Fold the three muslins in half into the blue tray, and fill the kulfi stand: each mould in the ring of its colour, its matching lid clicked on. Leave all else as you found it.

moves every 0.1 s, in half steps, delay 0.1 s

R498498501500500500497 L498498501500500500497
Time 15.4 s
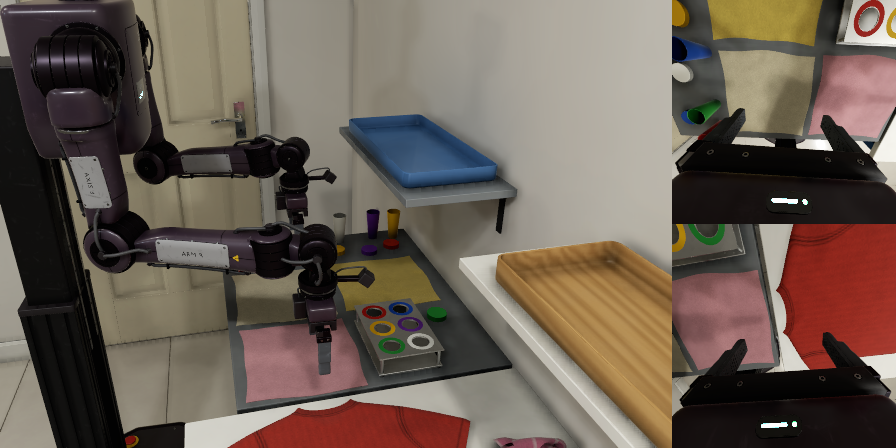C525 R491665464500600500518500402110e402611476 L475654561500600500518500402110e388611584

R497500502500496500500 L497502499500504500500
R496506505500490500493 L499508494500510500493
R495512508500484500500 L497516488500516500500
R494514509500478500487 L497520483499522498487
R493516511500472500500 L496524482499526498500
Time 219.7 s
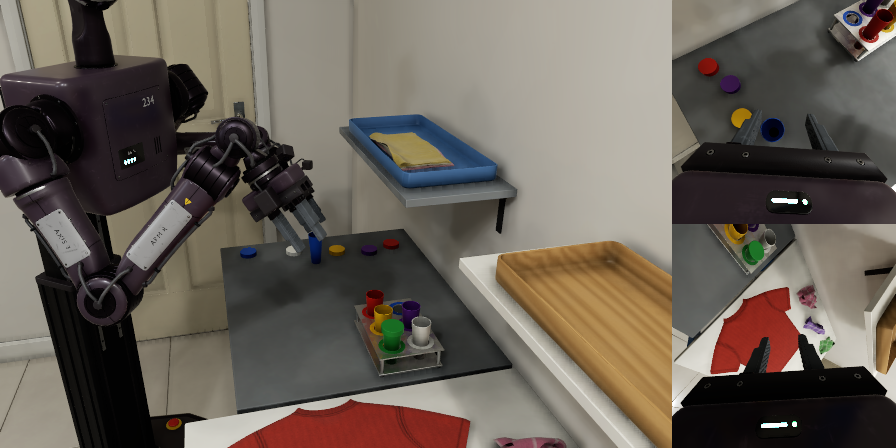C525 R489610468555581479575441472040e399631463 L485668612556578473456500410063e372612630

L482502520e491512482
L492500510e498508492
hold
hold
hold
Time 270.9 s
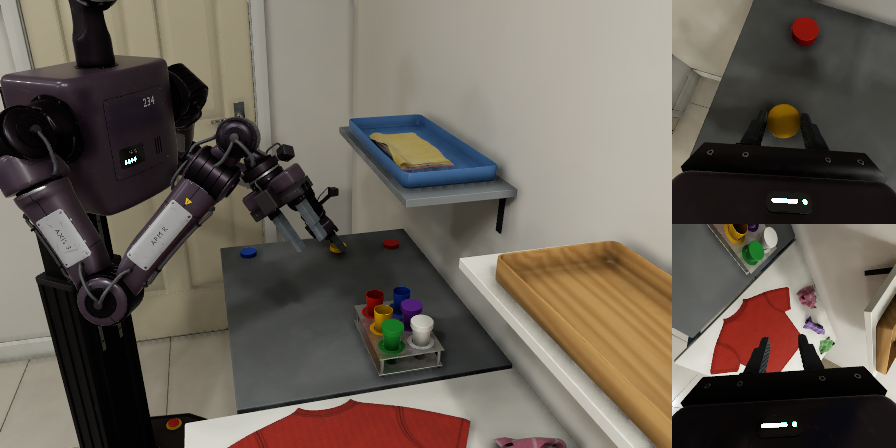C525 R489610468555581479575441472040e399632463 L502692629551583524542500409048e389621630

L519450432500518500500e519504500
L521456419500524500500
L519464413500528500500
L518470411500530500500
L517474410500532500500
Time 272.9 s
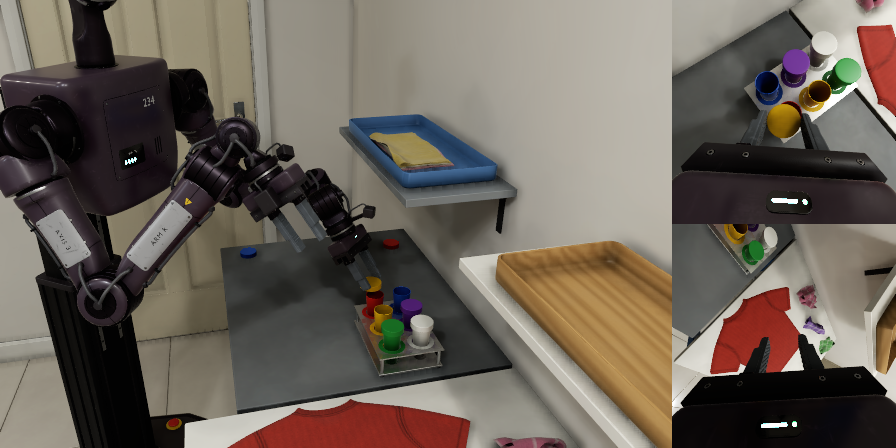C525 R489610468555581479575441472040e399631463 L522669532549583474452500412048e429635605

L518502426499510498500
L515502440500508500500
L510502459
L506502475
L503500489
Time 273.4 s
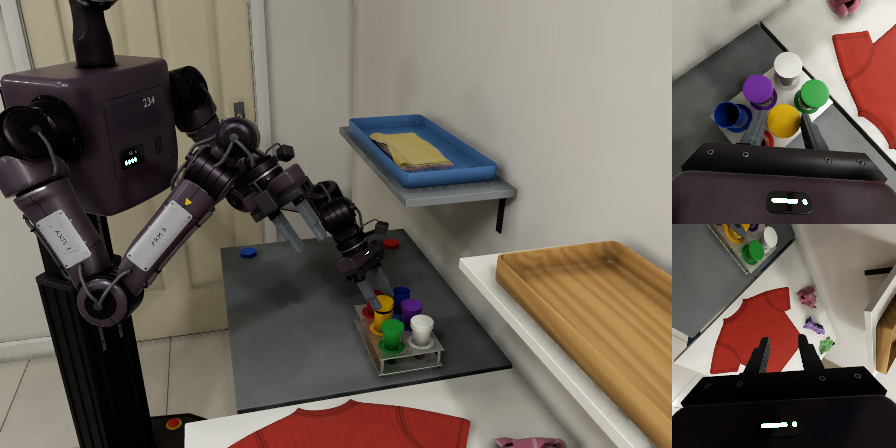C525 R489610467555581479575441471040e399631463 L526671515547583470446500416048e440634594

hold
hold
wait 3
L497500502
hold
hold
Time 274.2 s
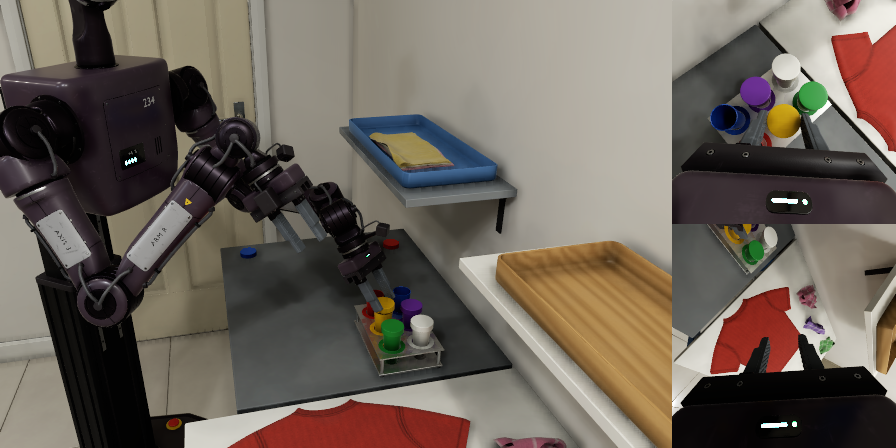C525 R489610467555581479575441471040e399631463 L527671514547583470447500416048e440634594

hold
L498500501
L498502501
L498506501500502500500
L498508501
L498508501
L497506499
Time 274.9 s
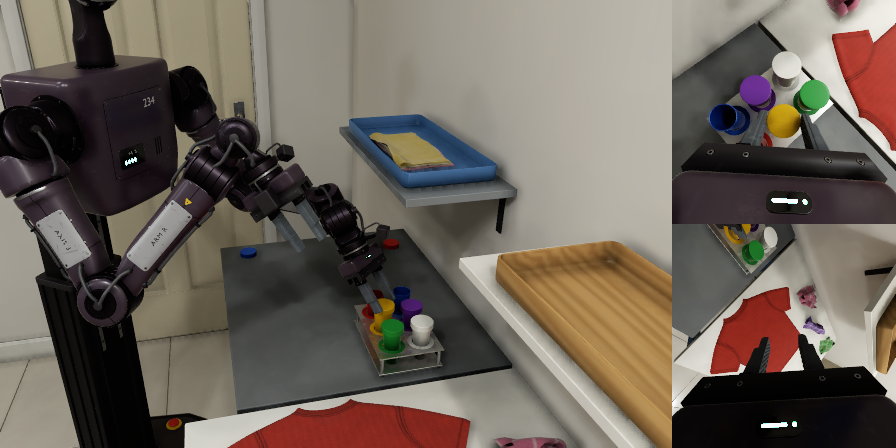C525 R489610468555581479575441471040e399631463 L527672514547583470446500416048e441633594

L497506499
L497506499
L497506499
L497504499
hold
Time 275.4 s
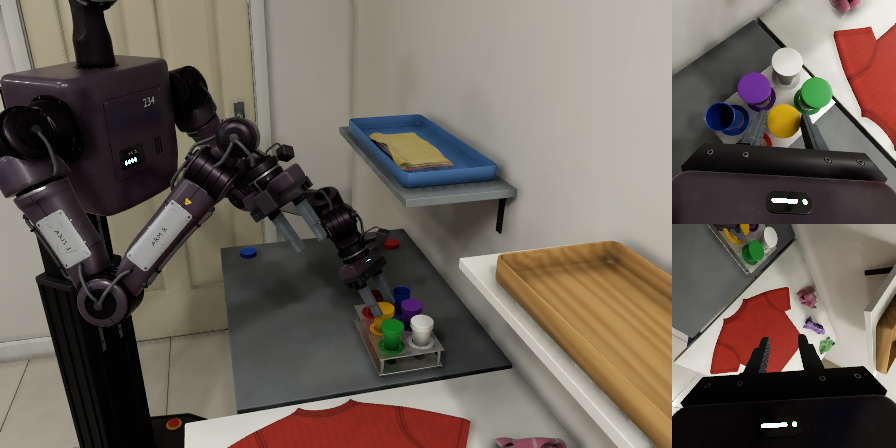C525 R489610468555581479575441471040e399631463 L527675514547583470446500416048e441633595

hold
L497506502
L495512503501500502500
L495516503
L492522502502500503500
L493526504505500504500
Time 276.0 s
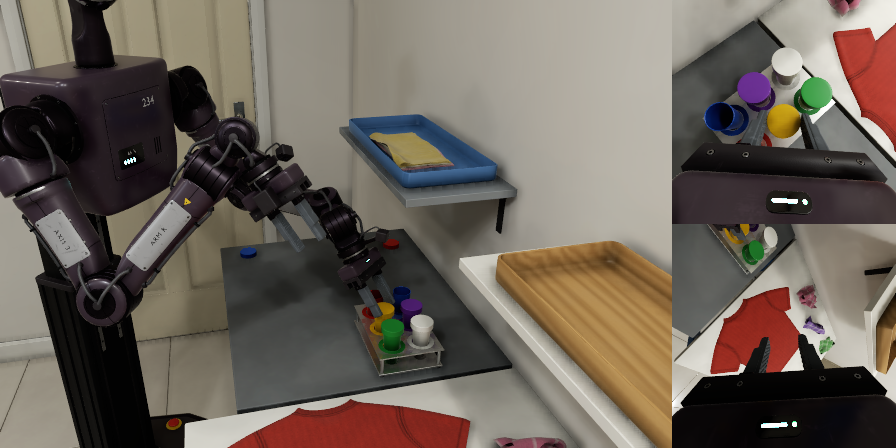C525 R489610467555581479575441471040e399631463 L527675514547583469446500416048e440633595

L491532505
L491536505504500507500
L490540506
hold
hold
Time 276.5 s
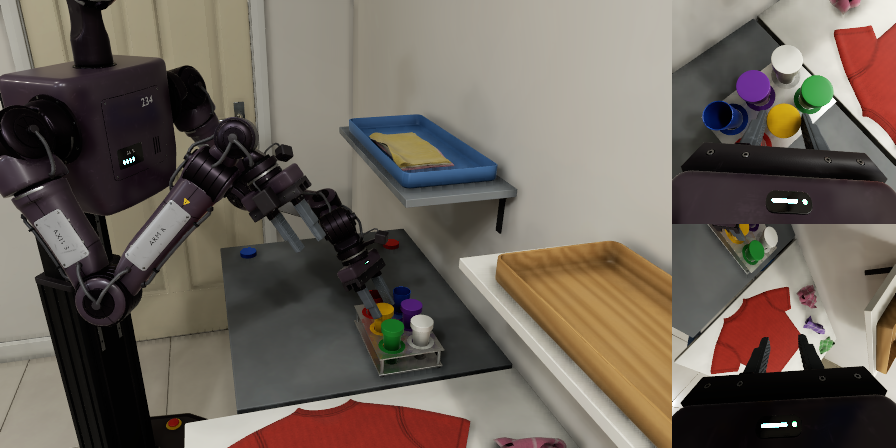C525 R489610467555581479575441471040e399631463 L526676514547583469446500416048e441633596

hold
L493526504
L495520503
L495512503502500503500
L497504502501500502504
L497496502e507496500
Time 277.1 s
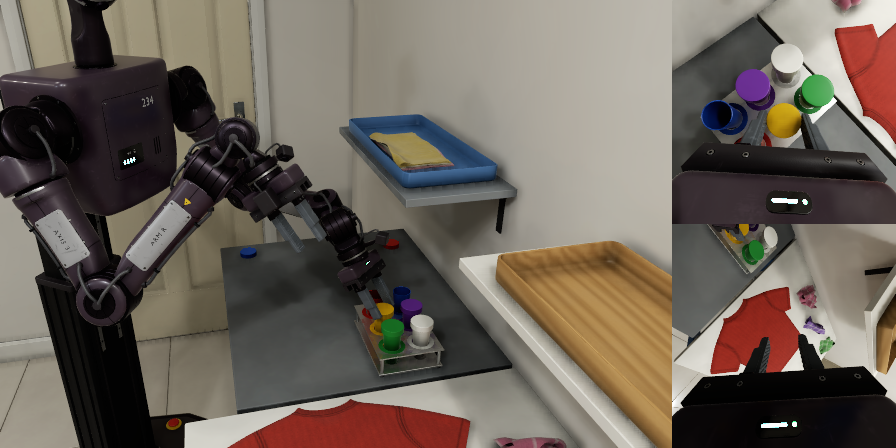C525 R489610467555581479575441471040e399631463 L526676515547583470446500416048e440633595

L498490501500500500500
L500484500
L499486498
L497490499
L497496499
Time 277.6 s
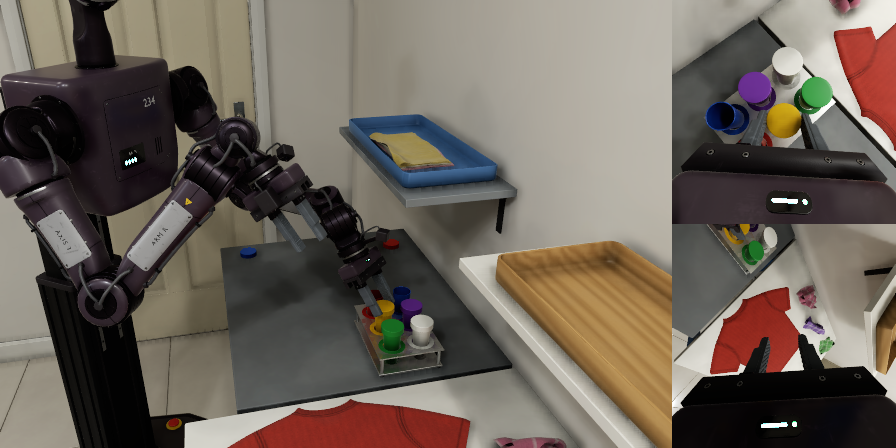C525 R489610468555581479575441472040e399631463 L527674515547583470446500416048e441633595

hold
hold
hold
L497502499
L497506499
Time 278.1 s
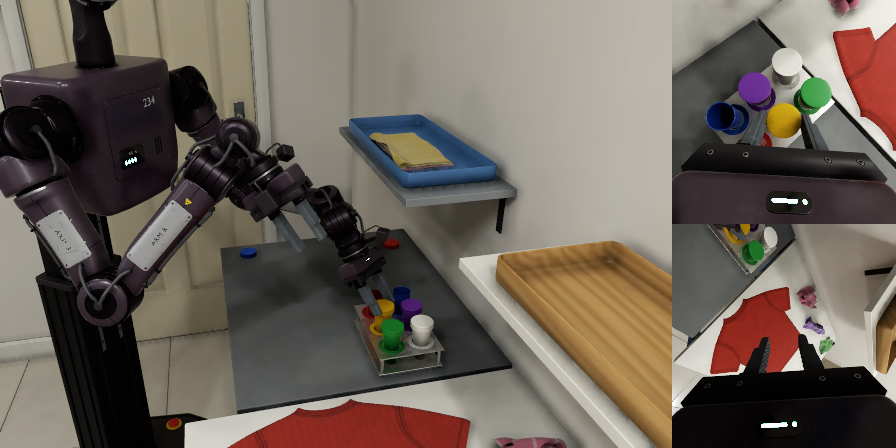C525 R489610468555581479575441471040e399631463 L527674515547583470446500416048e441633595

L498508501
L498508501
hold
hold
hold
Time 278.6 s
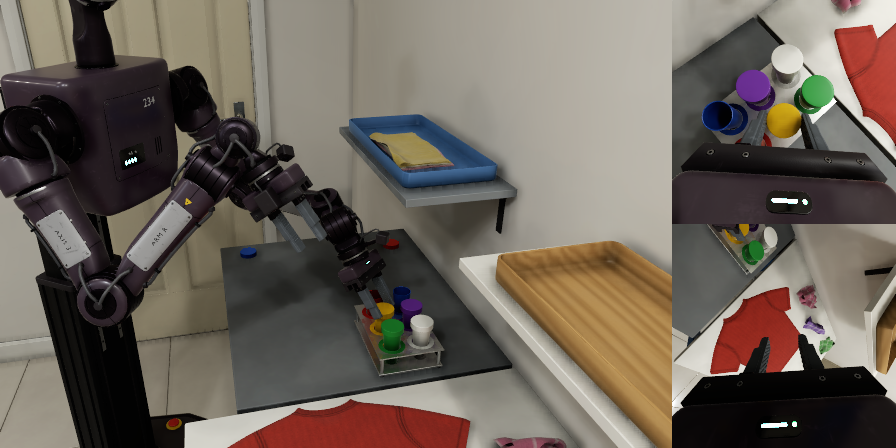C525 R489610468555581479575441471040e399631463 L527676514547583470446500416048e441633596

L498498501502500499510
hold
L497498499499500498500
L497498499
hold
hold
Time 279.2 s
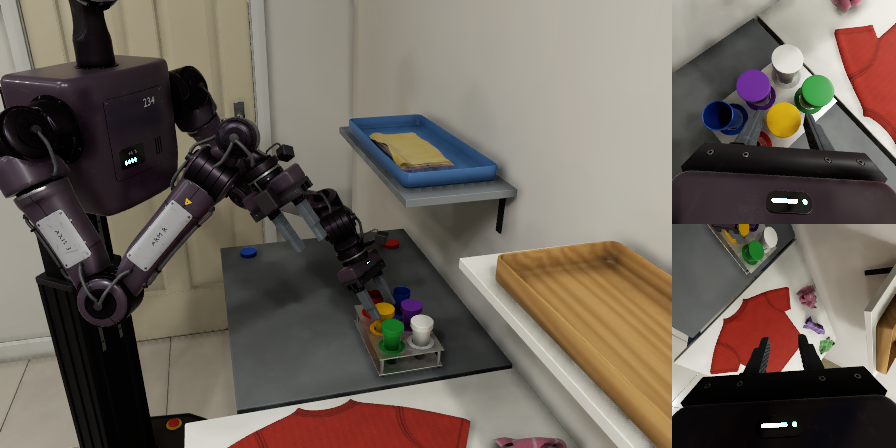C525 R489610468555581479575441471040e399631463 L527676515547583470446500416058e441633597

L497496499
L496490500
L492482502
L490472506
L490468506
L489466505
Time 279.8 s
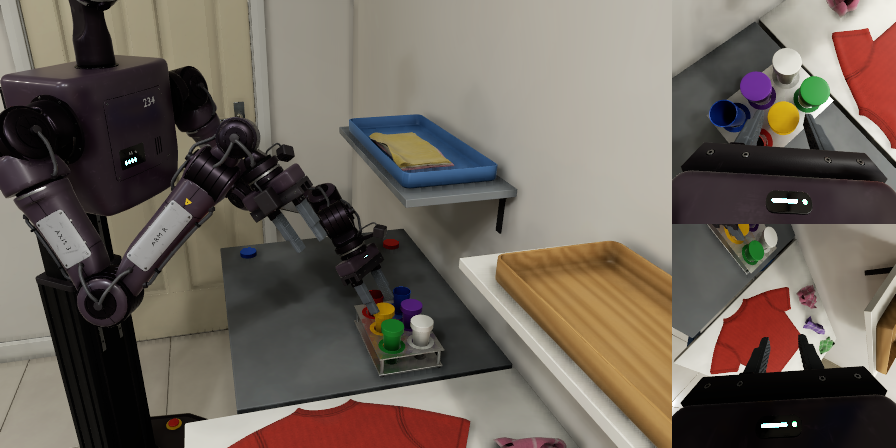C525 R489610468555581479575441471040e399631463 L525671515547583470446500416058e440633596

L490470504
L493478504
L495488503
hold
L497498499
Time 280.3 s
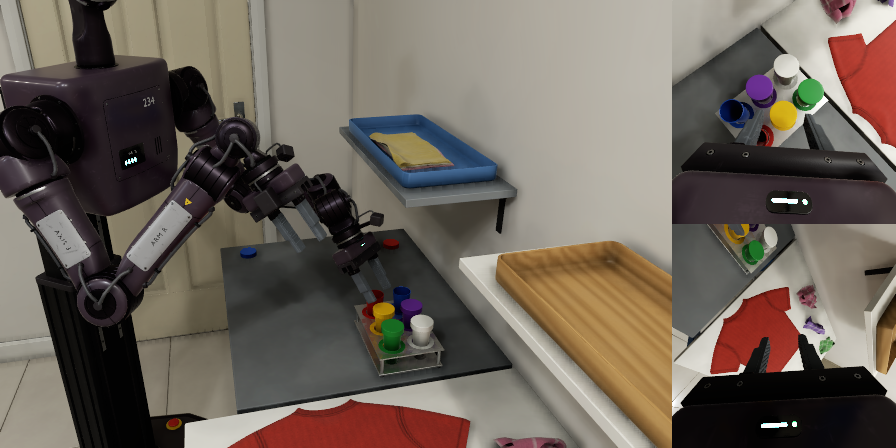C525 R489610467555581479575441471040e399631463 L524666517547583470446500416058e438634595

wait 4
L496498498
hold
hold
hold
L492494517500496500500
L484490535500494500500
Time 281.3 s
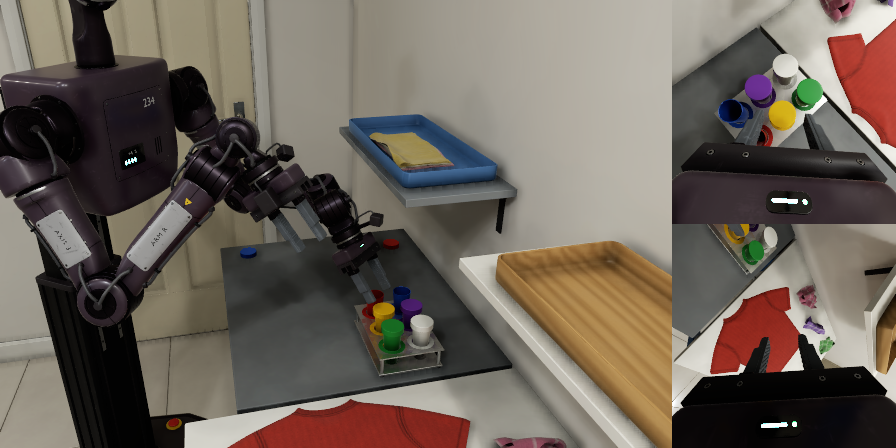C525 R489610468555581479575441471040e399631463 L524666516547583470446500416058e438634594

L477488554500490500500
L476490571500486500500
L479494585500484500500
L489500593500482500500
L496502596500480500500
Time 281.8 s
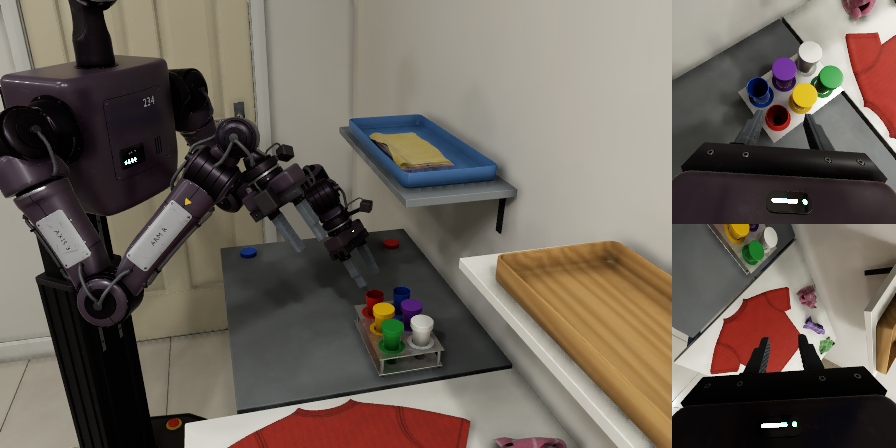C525 R489610468555581479575441471040e399631463 L519664532550583475455500411058e428637601

L499504594500480500503
L502504595502482499500
L505504596502482499504e476488541
L507504596499480498500e478488537
L510506597499480498500
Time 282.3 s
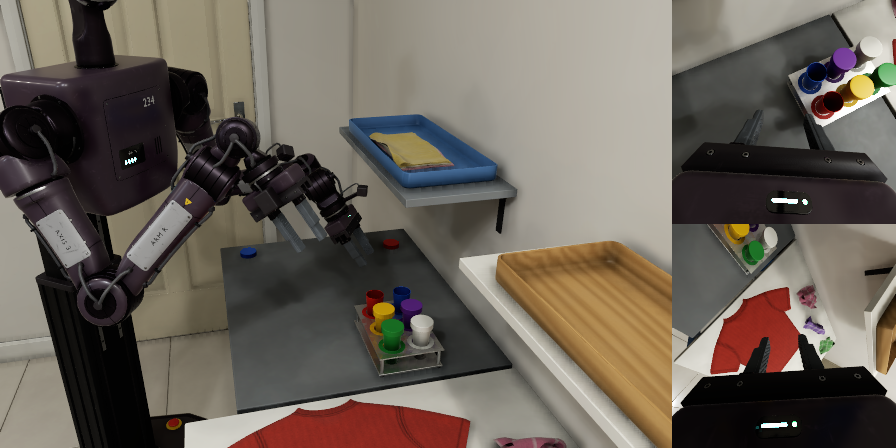C525 R489610468555581479575441471040e399631463 L519665559554582484472500404062e418635611

L509508595502480499500
L511508594502480499500
L511510594499480498500
L512512593499480498500
L514516592502480499500
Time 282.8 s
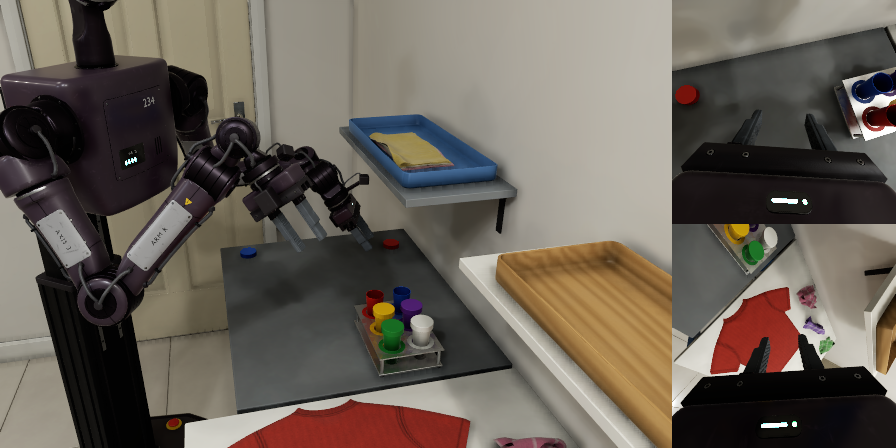C525 R489610468555581479575441471040e400632463 L522668585557582494490500400062e411632619

L516520591502480499500
L519524589502480499500
L521526588502480499500e510486520
L525526588501480497500e516486518
L524530586499480498500e520490514
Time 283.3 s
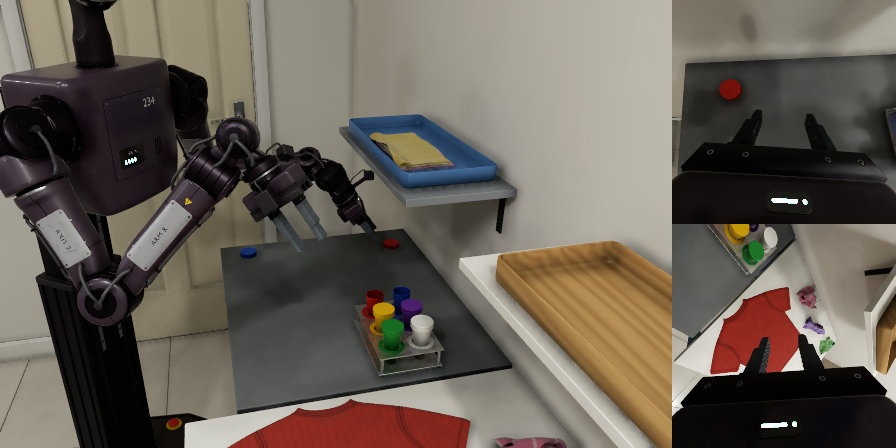C525 R489610468555581479576441471040e399632463 L528674611558581506509500400062e411629624

L525532583500480500500
L527532579502482499500
L526528569502484499500
L520522556502486499500
L514514538502490499500
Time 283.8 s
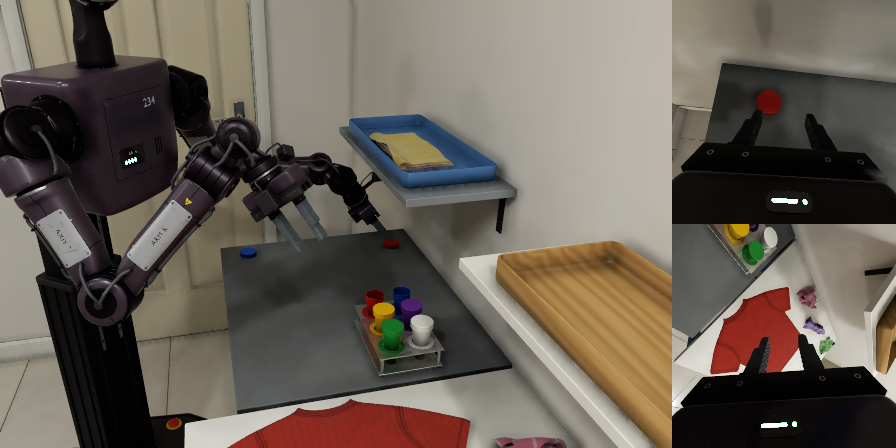C525 R490610468555581479575441472040e399632463 L536684633556581516527500404062e417627626

L505508523500494500500
L502502511
hold
hold
hold
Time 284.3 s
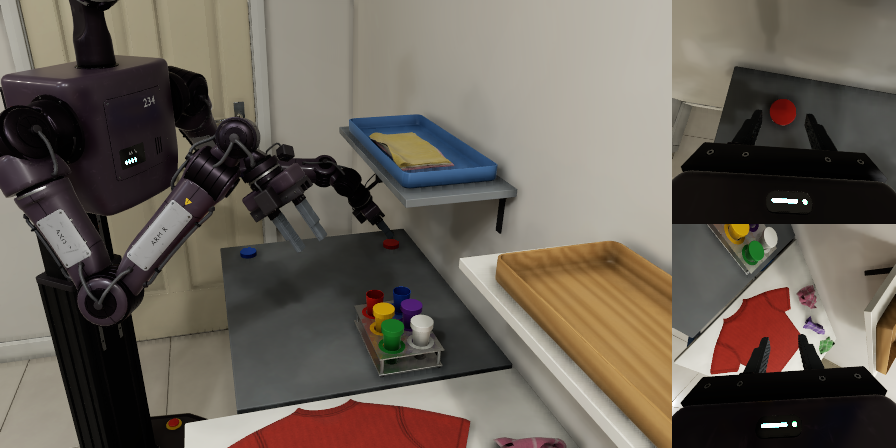C525 R489610468555581479575441471040e399632463 L538686639555581518531500405062e420627626

L500506500
L507516503
L510522505
L512526504
L510528505
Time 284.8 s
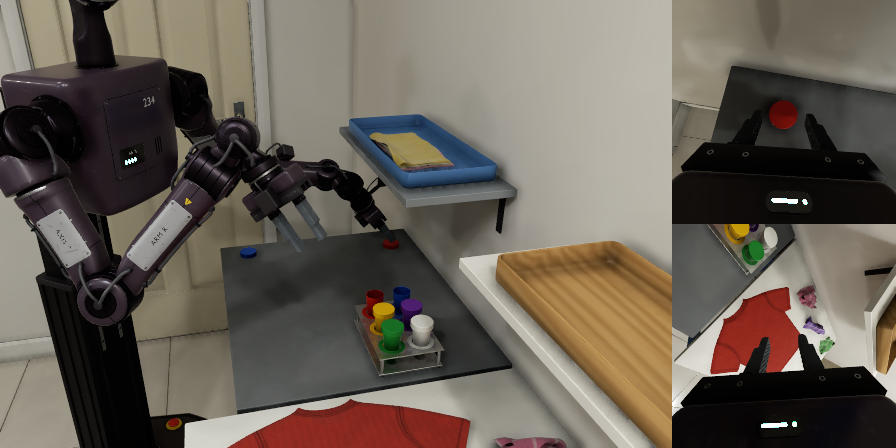C525 R489610468555581479576441472040e399632463 L540691640555581518531500405062e422626626

L509526504
L509520504
L505514501
hold
hold
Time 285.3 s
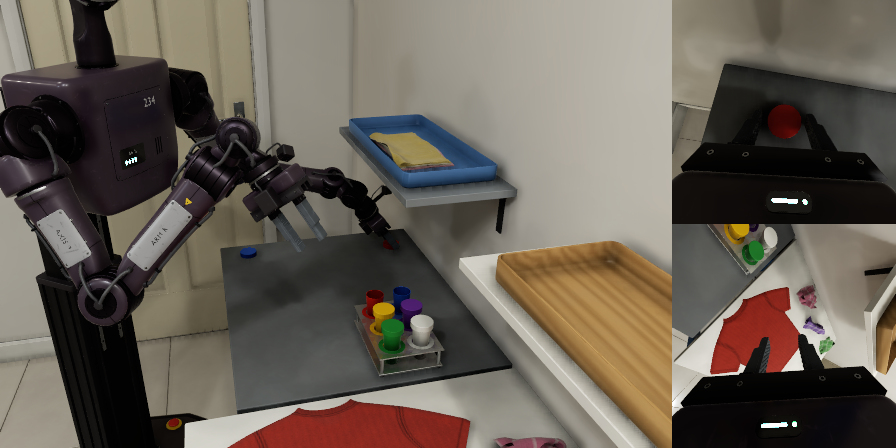C525 R490610468555581479575441472040e399632463 L543697641555581518531500405062e427626624

L497498499500500500494
hold
hold
L497496499502500499494
hold
L497498499500500500494
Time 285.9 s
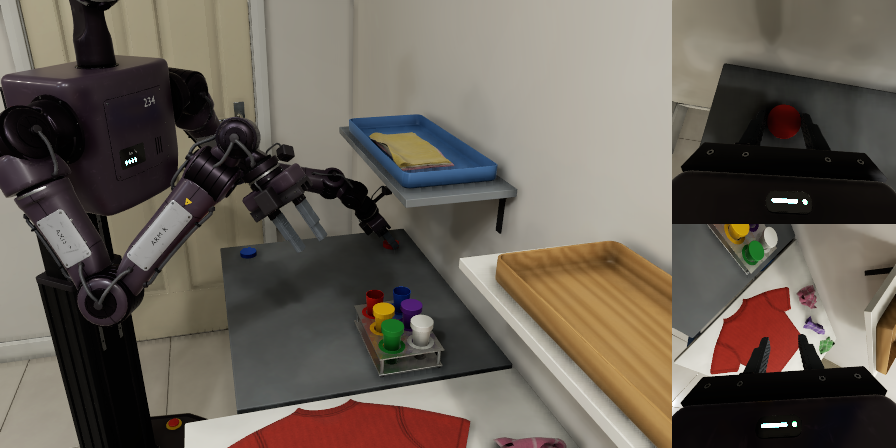C525 R489610468555581479576441472040e399632463 L543697641556581519531500405050e427626624

hold
hold
hold
L497498499499500498494
hold
L497498499500500500500
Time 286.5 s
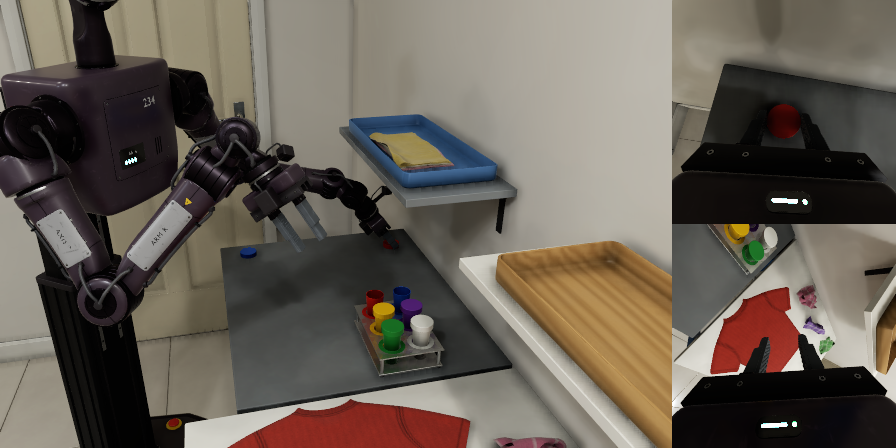C525 R489610468555581479576441472040e399632463 L543697641556581518531500405048e427626624

hold
L498494497
L501480495
L503464489
L491452473500504500500
L475448455500508500500
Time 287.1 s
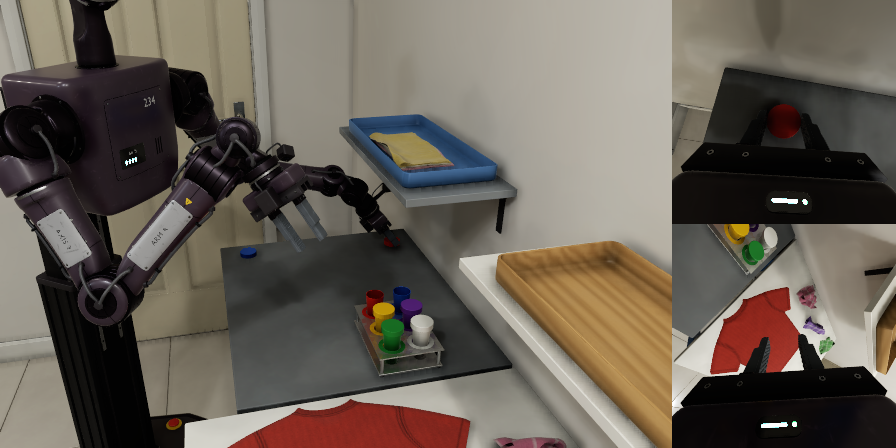C525 R490610468555581479576441472040e399632463 L544693640556581518531500405048e427626624

L458452439500512500500
L447460432500516500500e449504508
L440468429500520500500
L440474429500522500500
L441478426500522500500
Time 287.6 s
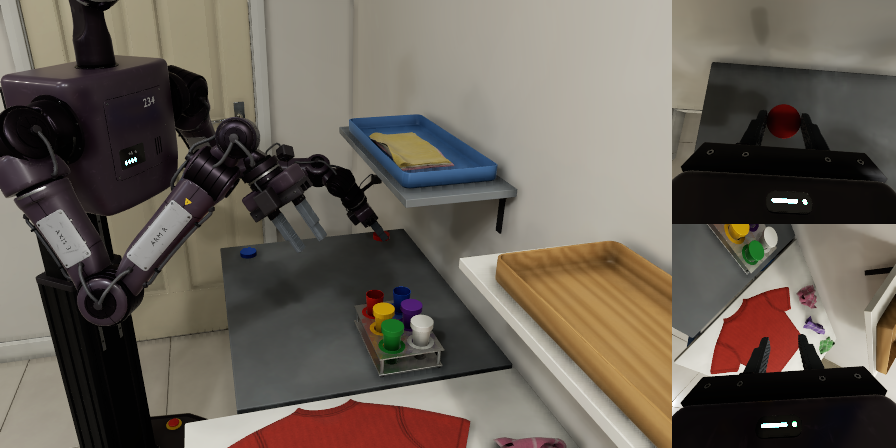C525 R489610468555581479575441471040e399632463 L533682624558581511519500402048e413628626

L441480423500522500500
L444480420498522501500
L449480416498524501500
L458482413500524500500e482496502
L472482409499524498500
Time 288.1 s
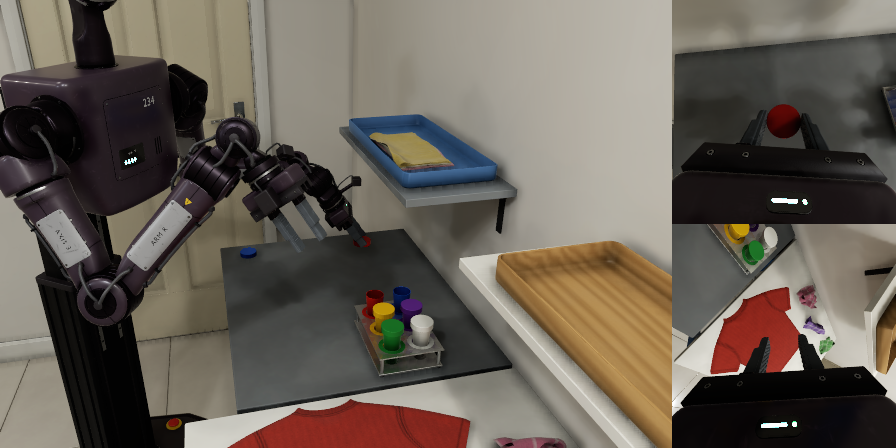C525 R489610468555581479575441471040e399632463 L518676603558581499498500400048e401628625

L486482405499524498500
L495482404500522500500
L502482403500520500500
L503484402500520500500
L504484404500520500500
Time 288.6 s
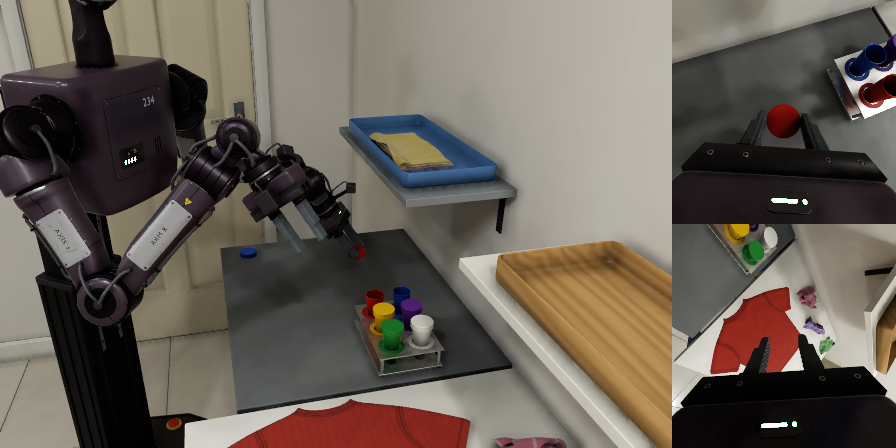C525 R490610468555581479576441472040e399631463 L515672578557581487477500403048e405630623

L504486404500520500500
L506490403500518500500
L509492403500518500500
L513494406500520500500
L516500408498520501500
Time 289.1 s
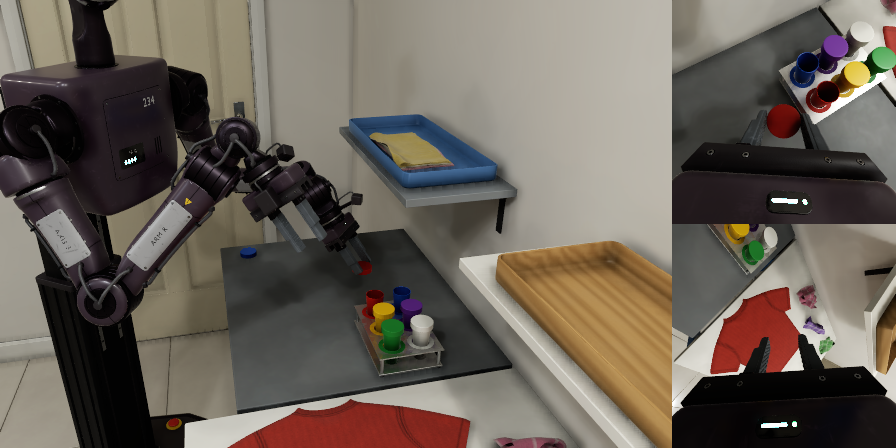C525 R489610468555581479575441472040e399631463 L517669551554581477460501408048e417634614

L519504420497516499500
L518504437499514498500
L512502458500510500500
L508502474500506500500
L503500489
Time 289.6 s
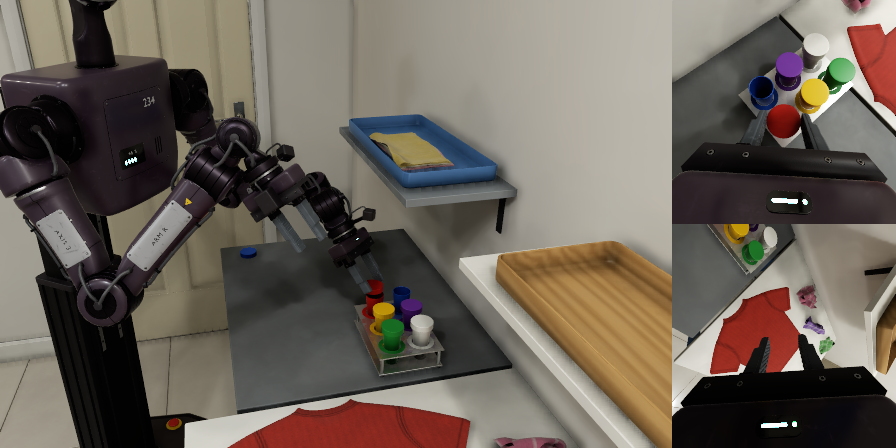C525 R490610468555581479575441471040e399631463 L522670532550581469447500415048e429635604

hold
hold
L497498499
hold
L499502498
L500504500
